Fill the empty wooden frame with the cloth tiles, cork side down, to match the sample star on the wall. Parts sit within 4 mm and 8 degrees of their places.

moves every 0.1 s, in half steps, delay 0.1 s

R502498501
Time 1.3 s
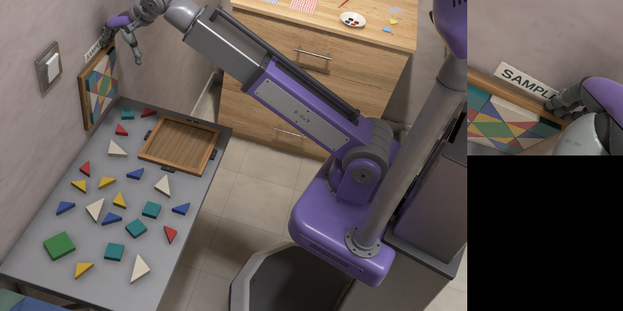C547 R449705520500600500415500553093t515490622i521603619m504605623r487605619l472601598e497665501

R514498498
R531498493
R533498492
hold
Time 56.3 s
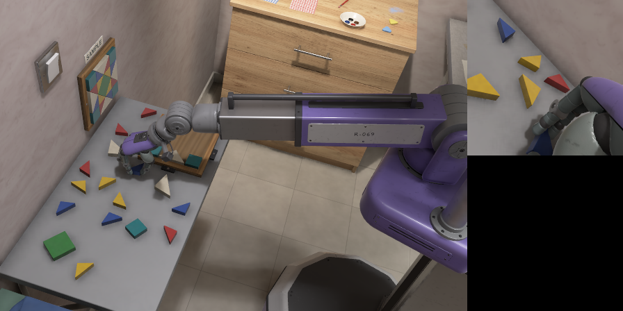C547 R465762467500600500400500508020t515529621i524561622m506567623r492528567l483530558e517707466

R546478559502504499500t501512497r500500497
R559490574
R565496581502504501500i499496500
R565498581502504501500
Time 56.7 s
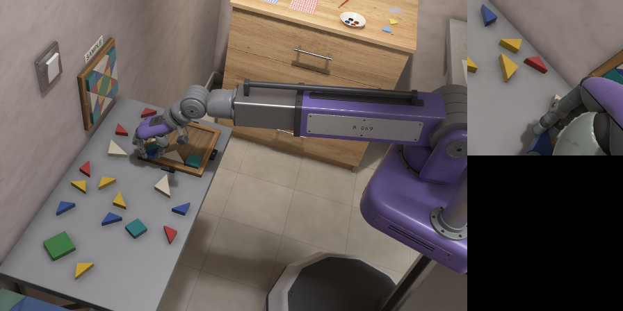C547 R475757480500600501401500511020t515529622i523561622m505567623r492528564l483531557e526702474

R562498576502504499500t500513496i499495499m501490496
R552502564504504499500
R536508546
R522508527
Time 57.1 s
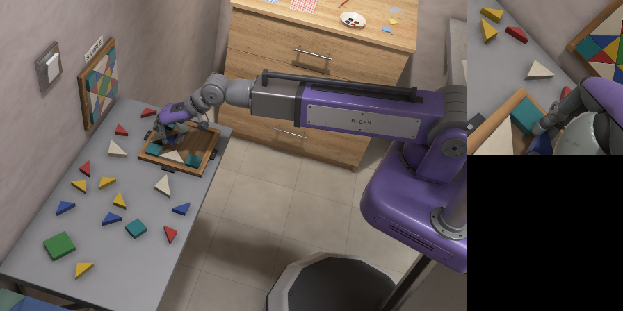C547 R486757494500600503401499514020t515529622i523560622m506567623r492528564l483531557e538702485

hold
R505500503
hold
hold
R502508501498504501500
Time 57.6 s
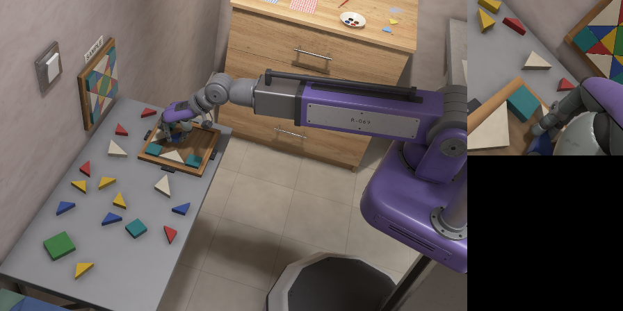C547 R488758497500600503401500514020t514529622i523560622m506568623r492528564l483531557e540703487

R502518501498508501500
R502522501
R502520501t501510497i500498500m500491497
R502514501t500503499i500499500m500497499r500500499
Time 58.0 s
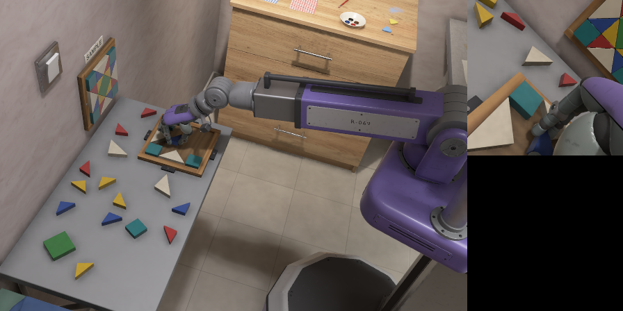C547 R488762497500600503402500517019t514529621i523560622m506568623r492528564l483531557e540706487

R502508501t500499500i500501500m500501500r499500500
Rr499500500
R502500501t500499500i500502500m500501500r500500499
Rt500499500i500502500r501500500
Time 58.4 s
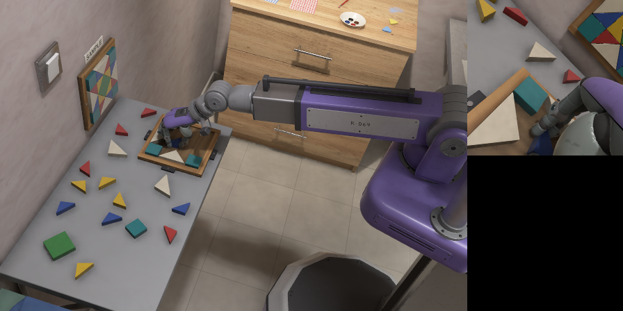C547 R488764497500600503402500517022t514528622i524560622m506569623r492528565l483531557e540708487

Rt500497500i500505500m500503500
Rt500494500i500512500m500506499r500500503l500500504
Rt501494500i500516499m500507499r499499505
Ri500514499r499502509l500500509
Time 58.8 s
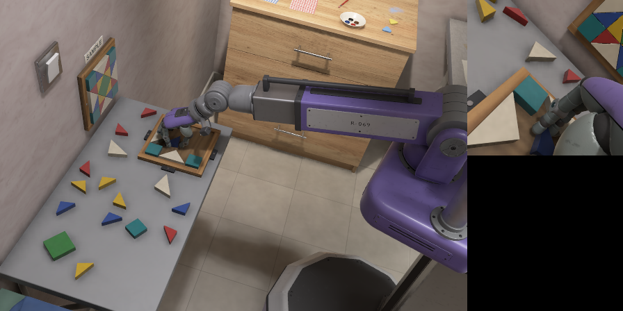C547 R488764497500600503402500517029t514525622i524564623m506573623r493528565l483531558e540708487

Ri500505500m500501500r499502507l500500505
Ri500499501r500501504l500500506
R502496501499500504500r500501503l500500504
R504490501501500516500m500499500r500501503l500500504
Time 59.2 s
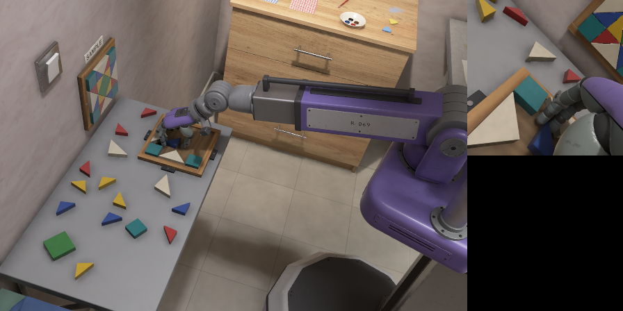C547 R488764497500600503402500517040t515521622i524576622m506577623r492530574l482531565e540708487

R507484504502500529500m500498500l500501502
R506488515504500534500r499501502l500501502
R503496524503500532500l500501502
R490498517502500520500l500501502
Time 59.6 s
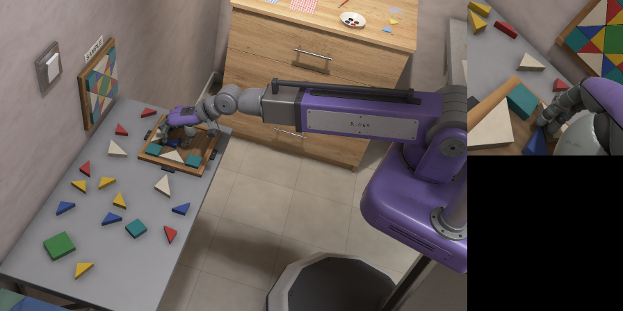C547 R488762497486599504402486517039t515521622i524574623m506575623r492531577l482531568e547711487

R478498504
R467498495
R467500493
R469498494
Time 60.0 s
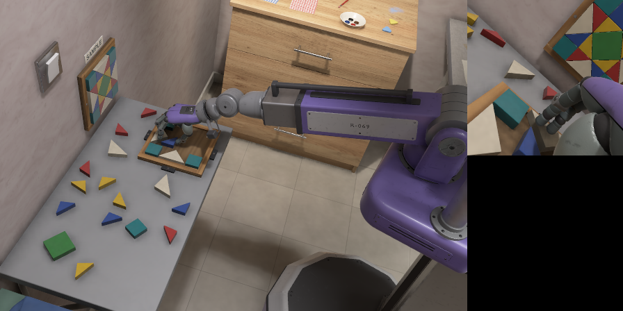C547 R484762500475597505405474517039t515521622i524574623m506575623r491531578l482532570e546713488

R474498495
R482498497
R489498499
R496498499
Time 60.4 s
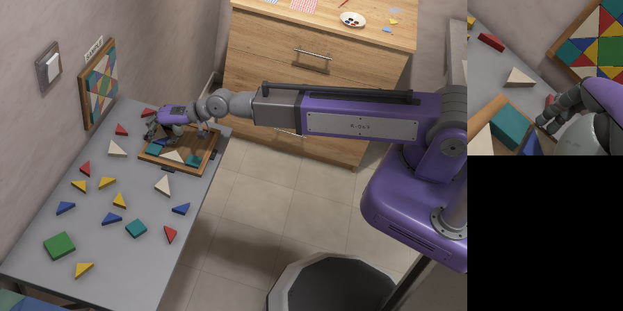C547 R478762498475597505405475517039t515521622i524574623m506575623r491531578l482532570e541714488

R500498500
hold
hold
hold
R504482501
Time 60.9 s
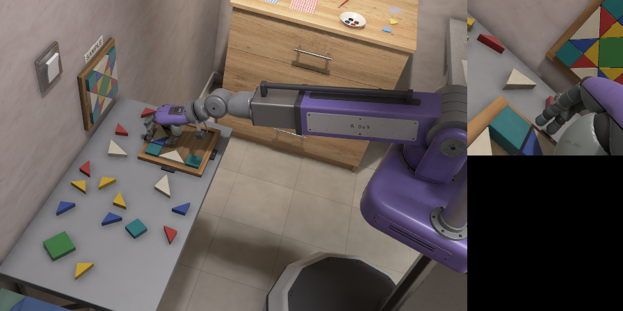C547 R477762498475597505405474517039t515521622i524574623m506575623r491531578l482532570e540714488

R508466498t500498500i500502500m500502500
R510460485499494496500t500497500i500503500m500503500
R508466464497488490500i500503500
R507480438497482484500
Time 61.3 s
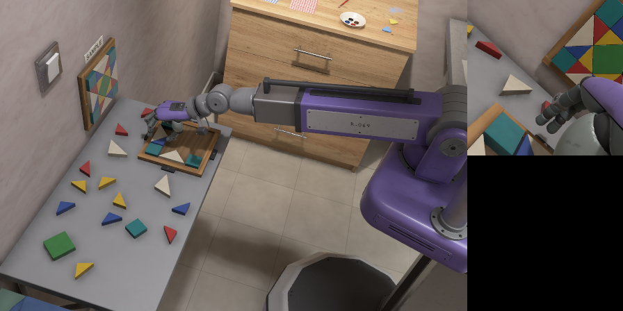C547 R478757497476597504404475515041t515520622i524576623m506576623r491531578l482532570e541709487

R510490418498478480500
R513498402499474475500
R515502394499470473500
R514508398501472475500
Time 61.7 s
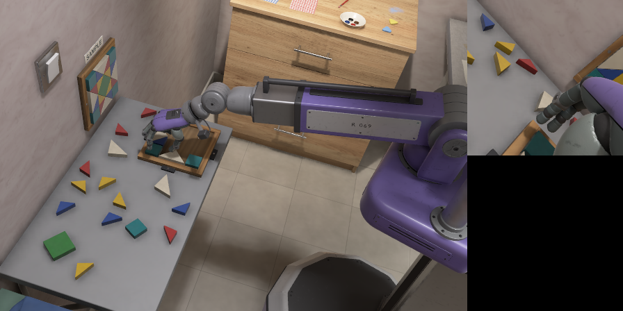C547 R480755481489599501401489501044t515518622i524577623m506577623r491531578l482532570e538703478

R511510409502474477500
R509512431501480481500
R507512452500486487500
R505506476500492494500
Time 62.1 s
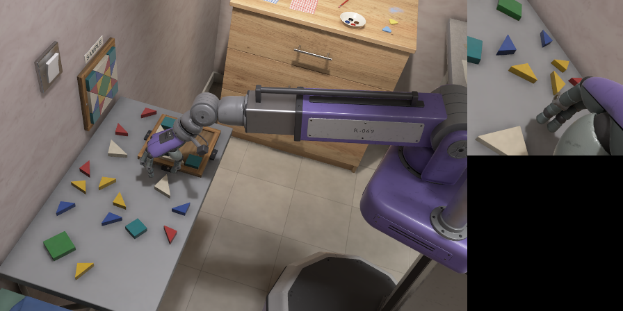C547 R483757462506600502402506483044t515518622i524577623m506577623r491531578l482532570e532701467

R502500493
hold
hold
hold
R502514501
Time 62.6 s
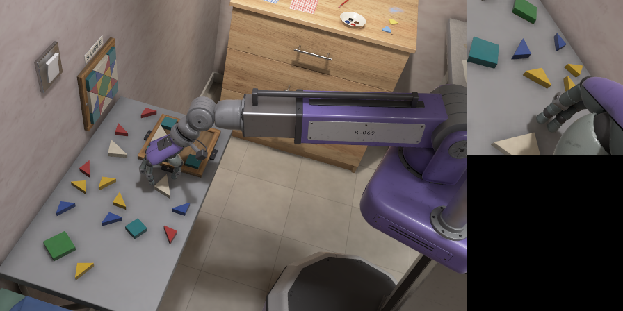C547 R483758459509600502403509480044t515518622i524577623m506577623r491531578l482532570e530701465

R502528501
R502532501
R502528501t500502500i500498500m500499500
R500518500t500505500i500495500m500495500
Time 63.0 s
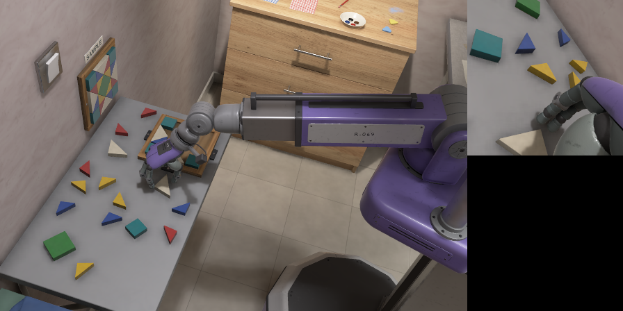C547 R484762459509600502403509479044t515518622i524577623m506577623r491531578l482532570e530705465

R500510500m500492500
R502504501i500495500m500496500
Rt500503500i500495500m500496500
Rt500503500i500495500m500496500
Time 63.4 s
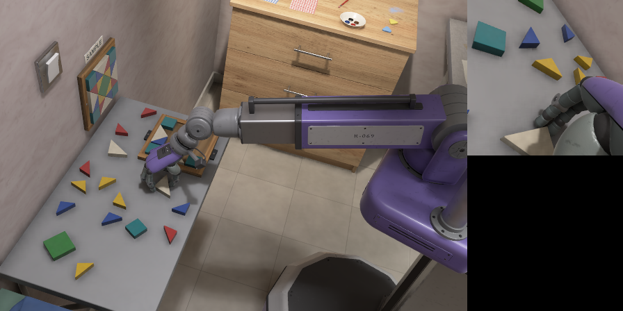C547 R483766459509600502403509480034t515523622i524572623m506571623r491531578l482532570e530708465

Rt500503500i500495500
Rt500499500i500499500m500498500
Rt501508498i499496499m500498499r500500498l501500500
Rt502516495i499493498m500494497r501499496l501499497
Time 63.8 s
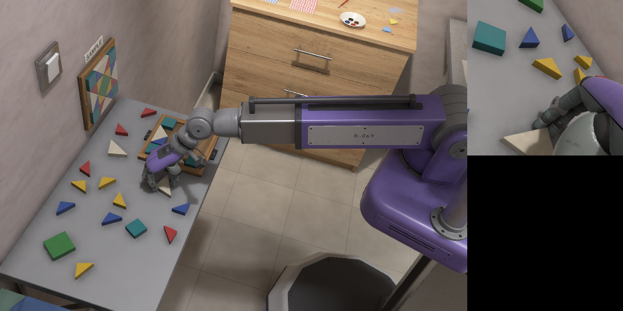C547 R484766459508600502403509480031t515522622i524569623m506569623r491531578l482532570e530708465

Rt502522493i498490498m500491497l502499496
Ri499490498m500491497r500499496
Ri498489498m500490497r500499496l502500496
Rr500499496l501499496
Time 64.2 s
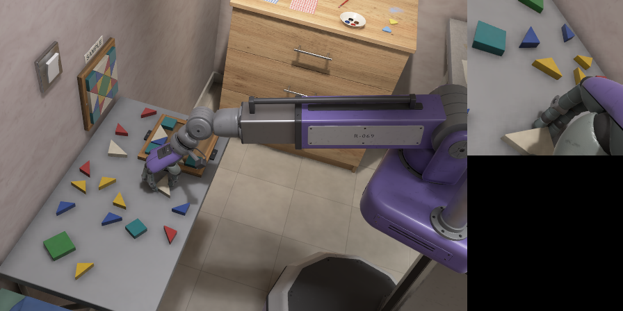C547 R484766459508600502403509480027t515526621i524568623m506569622r492530575l483531566e530708465

Rt502518495r500499496l501499496
Rr500499496l501499496
R502490499t502519494r500499496
R502474499
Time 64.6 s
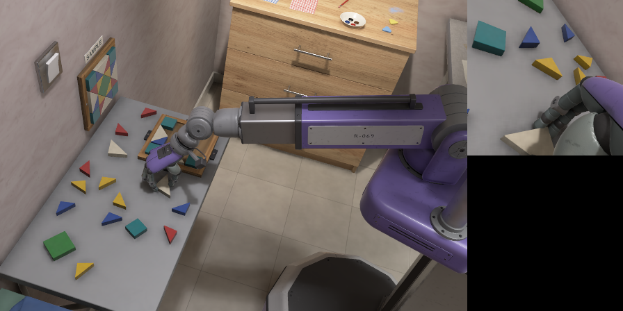C547 R484766459508600502403509480027t515526621i524568623m506568622r492529570l484530561e530708465

R507460508500502500500r500499496l500501498
R515452523500506500500
R524460541500514500500r500500496
R536478558500520500500
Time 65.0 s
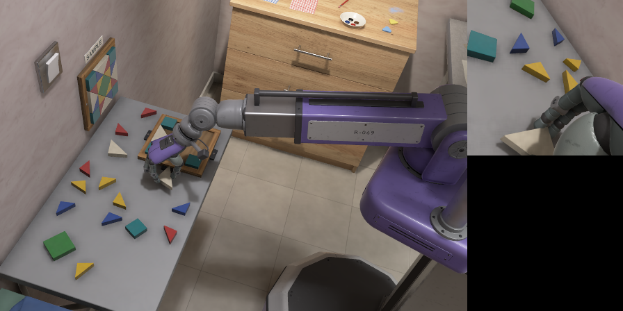C547 R485758462508600502402509483027t515526621i524568623m506568622r492528567l484530558e532702466

R546492572500524500500r500500497l500501499
R551498581500528500500
R552498585501530502500
R552498587501530502500t501519494r500501498
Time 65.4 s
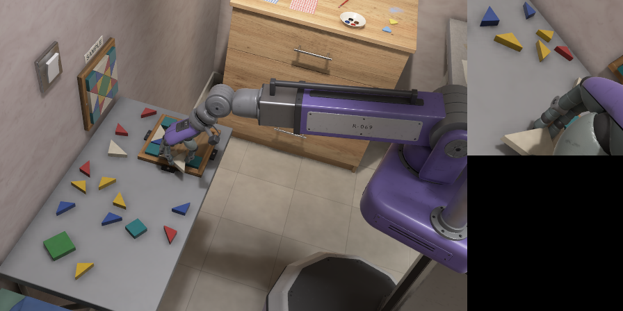C547 R494757476508600500400508501027t515526621i524568623m506568622r492528565l483531556e541700474

R553498582502528499500
R548498573502526499500
R539502564502522499500
R528508546500516500500
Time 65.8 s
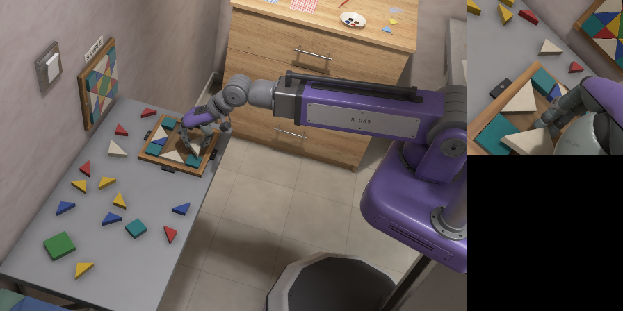C547 R504756493507600498402508520027t515526621i524568623m506568623r492529564l483531556e551700483

R517510528500510500500
hold
hold
R502498499502500499500
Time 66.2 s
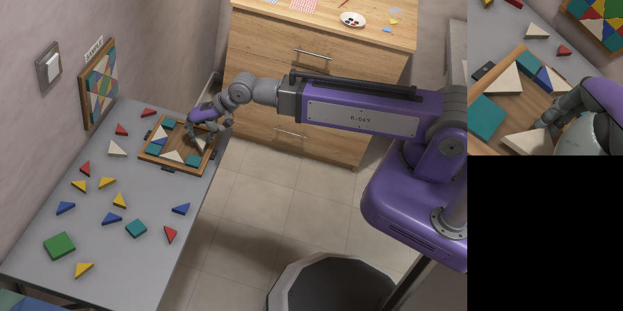C547 R507758498507600498404508526027t515526621i524568623m506568623r492529564l483531556e555701487

hold
hold
R502508501499502502500
R502518501497502503500
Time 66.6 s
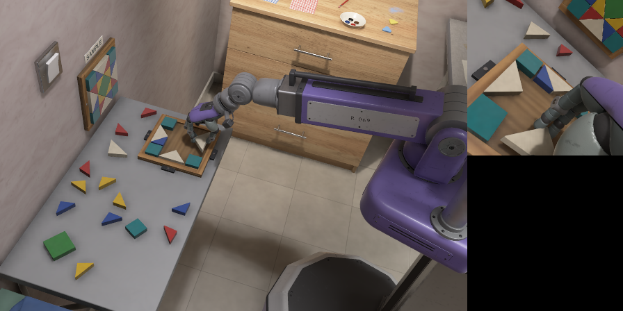C547 R507758498507600498404508527027t515526621i524568623m506568623r492529564l483531556e555701486

R501518502
R500514500
R502512499
R502510499
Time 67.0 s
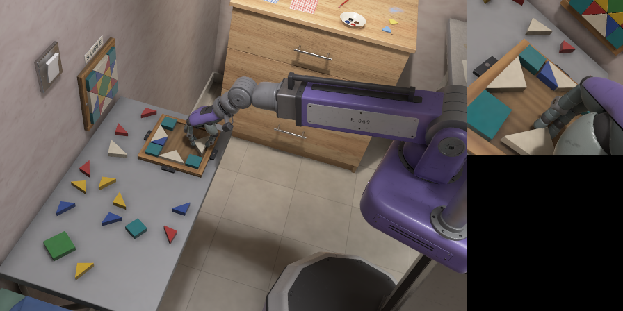C547 R507762498506600497404507527027t515526621i524568623m506568623r492529564l483531556e555704487

R505506496
R508502491t502514496i499492498m500493497
Rt501505499i500497499m500497499
R503500497t500499500i500501500m500501500r500500499
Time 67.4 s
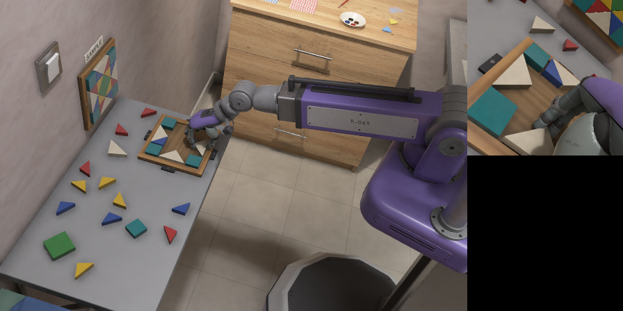C547 R508764497506600497404507527027t515526621i524568623m506568622r492529564l483531556e555706486

Rr500500499
Ri499501500m500501500r499500500
Rt500499500i500501500m500501500r499500500
Rt500497500i500503500m500503500r500500501l500500501
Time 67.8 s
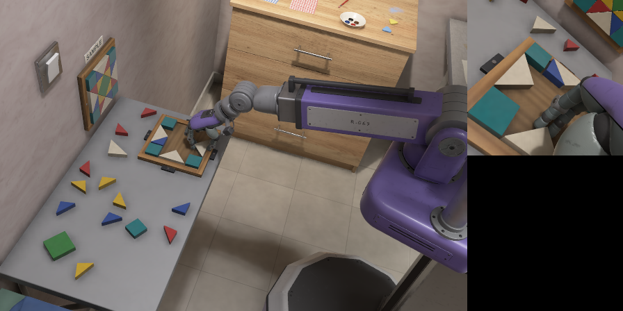C547 R508764496506600497404507527031t515524621i524570623m506570623r492529564l483531556e556706486

Rt500495500i500507500m500506500r500500503l500499504
Ri500506500r500499506l500499507
Rt500498500i500503500m500503500r499501509l500500506
R502488499l500501509
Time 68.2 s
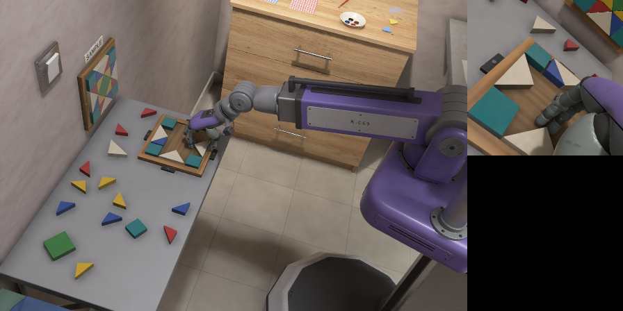C547 R508764496506600497404507527041t515519621i524576623m506576623r492529569l483530561e556706486

R502474499r500502505
R500460492r500501503l500501503
R498454478r500501503l500501502
R493462456501498502500l500501502
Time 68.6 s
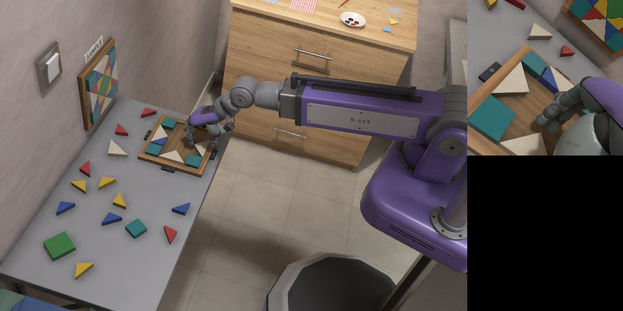C547 R508758495506600497404507527041t515519621i524576623m506576623r492530576l482532567e556702485

R489478432501496504500l500501504
R486494415501496504500
R485498406501496502500l500500502
R484498403501494502500
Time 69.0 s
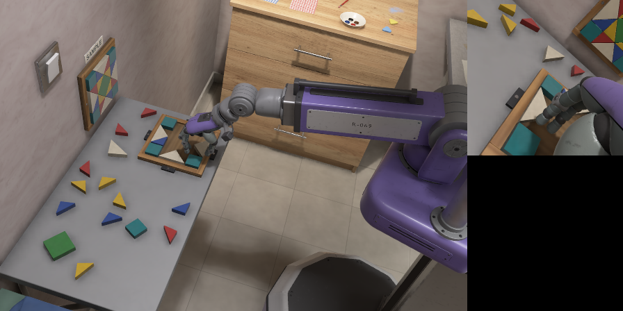C547 R505755480505600498403505525041t515519621i524576623m506576623r491531579l482532570e555698474

R484498401501494504500
R483500399499496504500
R483502399499496504500
R485506404499494504500
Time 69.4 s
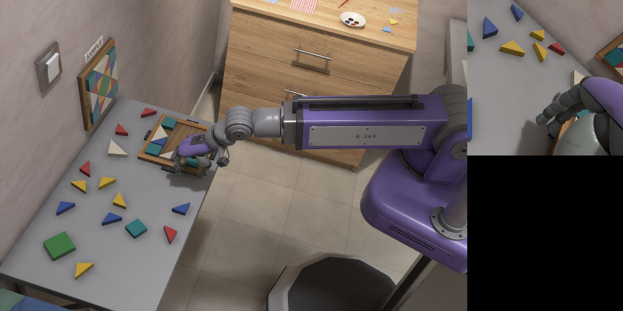C547 R501754462503600500403503522041t515519621i524576623m506576623r491531579l482532570e553699458

R487510412
R488512431501496502500
R491514448
R495510468499498502500
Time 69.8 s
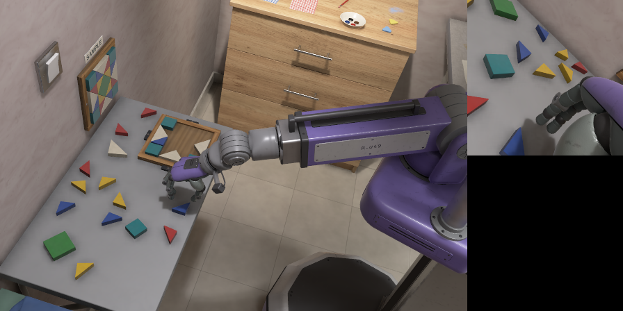C547 R498757442501600501402501519041t515519621i524576623m506576623r491531579l482532570e550701444

hold
hold
hold
hold
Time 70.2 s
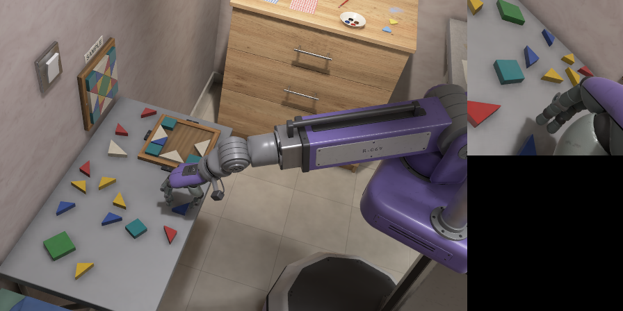C547 R497758439500600500402500518041t515519621i524576623m506576623r491531579l482532570e550703441

hold
hold
R501500502
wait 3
R502514501
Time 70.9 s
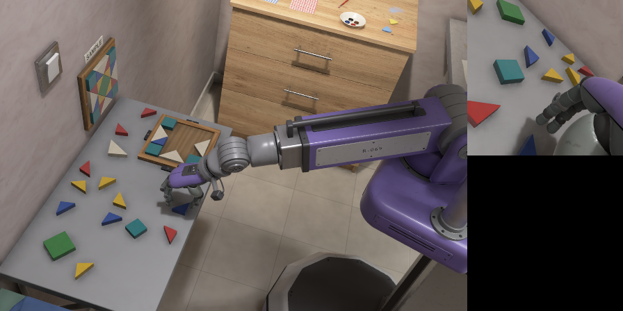C547 R497758439500600500402500518041t515519621i524576623m506576623r491531579l482532570e550703441

R502528501
R502532501
R501526502t500501500i500498500m500499500
R502520501t500504500i500495500m500495500
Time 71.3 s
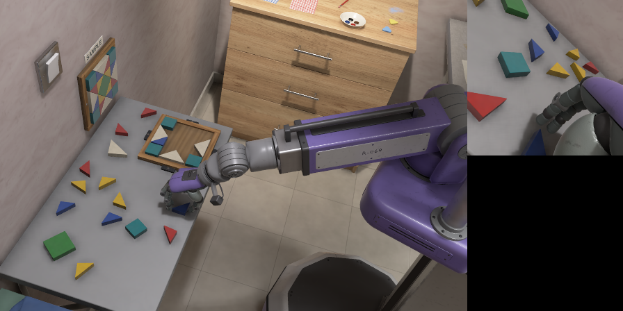C547 R497764439500600500402500518041t515519621i524576623m506576623r491531579l482532570e550706441

R502512501t500508500i500491500m500492500
Rt500510500i500489500m500490500
R501500502t500510500i500494500m500495500
Rt500498500i500494499m501500500
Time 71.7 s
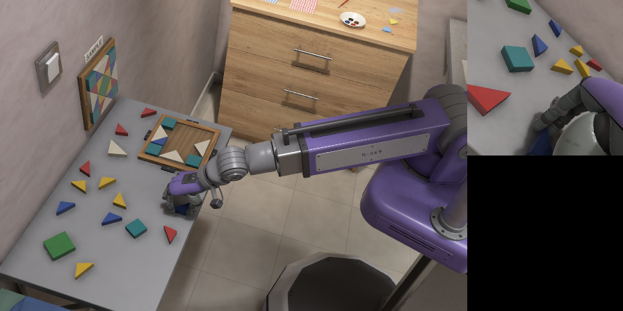C547 R497766439500600500402500518026t515526622i524566623m506568623r491531579l482532570e550709441

Rt501502499i499498499m500498499r500500499
Rt501507498i499495499m500494498r500499497l501500498
Rt502513496i499496499m500492497r500499496l501499496
Rt501510497m500495498r500499496l502499496
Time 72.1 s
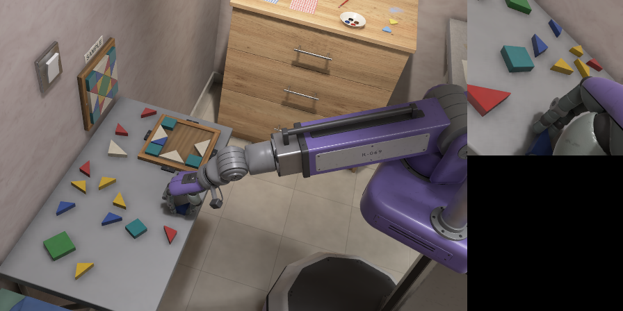C547 R497766439500600500402500518024t515526622i524564623m506567623r491531578l482532570e549709441

Rt501510497m500494498r500499496l502499496
Rt500509498m500493498r500499496l501499496
Rr500499496l501499496
Rr500499496l501499496
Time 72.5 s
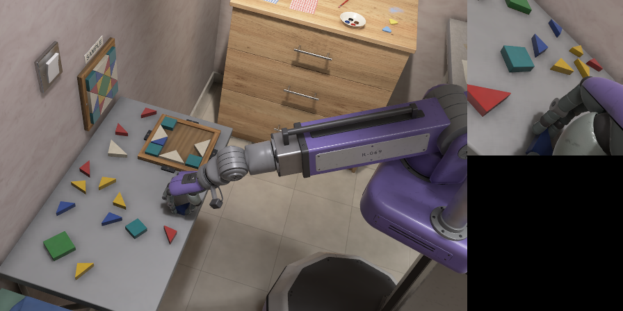C547 R497766439500600500402500518022t515528621i524562622m506568623r492530574l484531564e549709441

Rt500510497m500492498r500499496l501500497
R502490501t500511497i499496500r500499496l500500497
R502474501r500499496
R502460506500490500500t501512497m500491497r500499496l500500498
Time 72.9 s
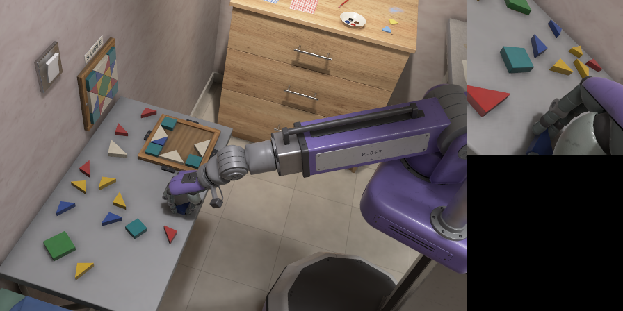C547 R497766439500600500402500518022t515528621i524562623m506567623r492529570l484530560e549709441

R500452515500476500500r500500496l500501499
R500462527500466500500l500501499
R501478539500462500500t501513496i500496499m500490497r500500497
R500492550500460500500t501514495m499490496r500500497
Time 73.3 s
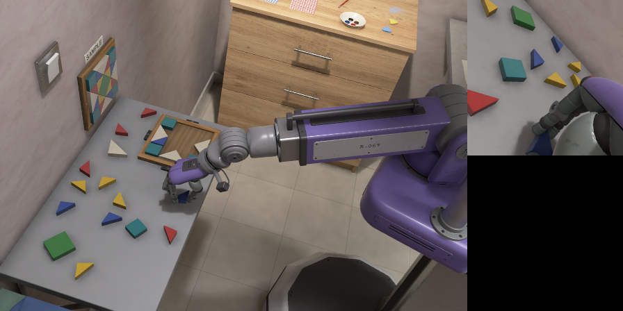C547 R497757443500600500400500500021t515528622i523562623m506567623r492528566l483531557e550702446

R500496556500458500500
R500498558501458502500t501514496i499496499m500489496r500501498
R501498560501458502500
R502500558502458499500
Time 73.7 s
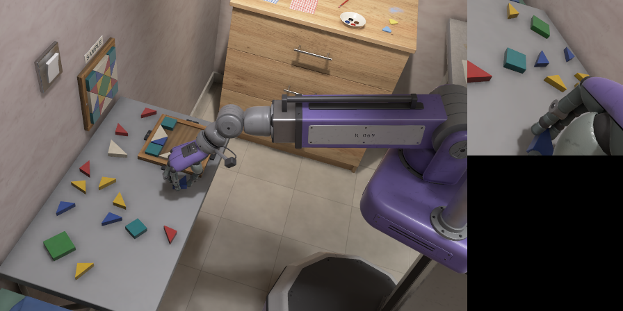C547 R497757453500600500403500475019t515530621i524561622m505567623r492528565l483531557e548701461

R500500558502458499500
R500498558500460500500
R500498558500460500500
R502498558500458500500
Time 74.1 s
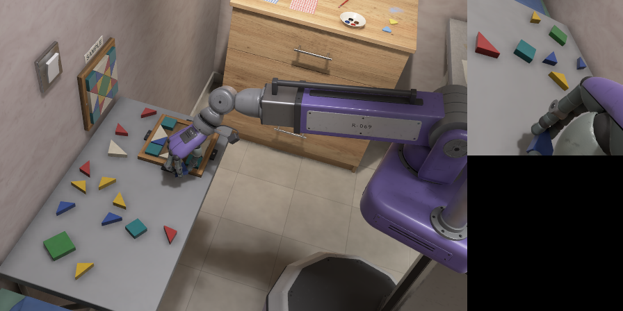C547 R497757466499600500417500445019t515530621i524561622m506567623r492529564l483531557e543702477

R500500558500458500500
R501498560500460500500
R501498560502460499500
R503498560502460499500
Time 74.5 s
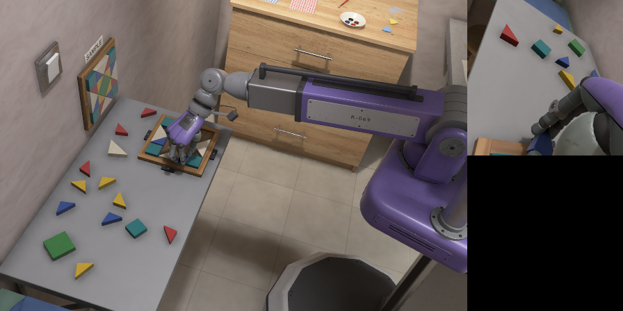C547 R497757479499600500436500423019t515530621i524560622m506567623r492529564l483531557e536702492

R500498558500458500500
R499498554500458500500
R500498550500460500500
R502502541500462500500
